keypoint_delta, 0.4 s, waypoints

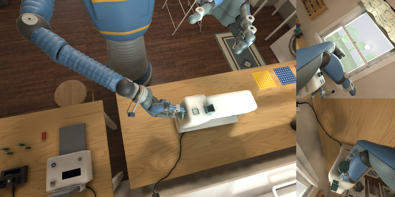R 197 714 191, 99 0 -16, 0 100 -2, 40, tips 25 28 198, 26 119 200, 11 69 104, -19 67 92. L 252 335 374, -43 -5 -90, -90 1 43, 154, tips 26 17 196, 37 -167 199, 7 -168 200, -22 -169 194. Camera 1722, 5 94 35, 100 -5 0

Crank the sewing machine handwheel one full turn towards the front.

R500519482495487554505442503t502513499i502485498m500502498r500502498 L501501499499500500499499500
